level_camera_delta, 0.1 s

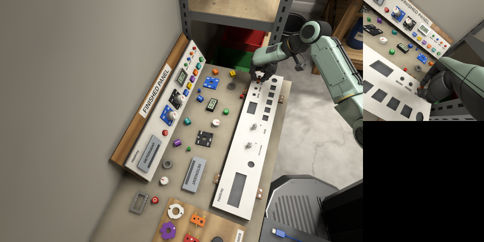R 241 738 625, -1 100 0, -93 -1 37, 0, tips 20 43 148, 21 70 150, 8 54 76, -14 51 67. Camera 1646, -9 85 51, 99 10 0

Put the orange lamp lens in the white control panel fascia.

R500501500501500502500t501508498i501492498m500500500r500500500
